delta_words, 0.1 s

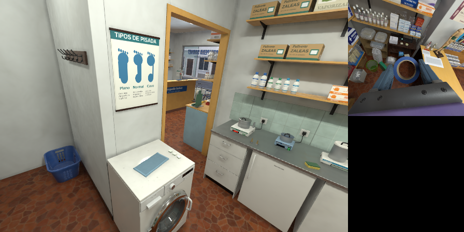R -3330 406 3178, -50 55 67, 54 -40 74, 66. Base. Camera 857, 3 36 93, 100 -7 0

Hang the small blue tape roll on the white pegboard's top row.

R right 1 tipaway 0 close 5 B435505550
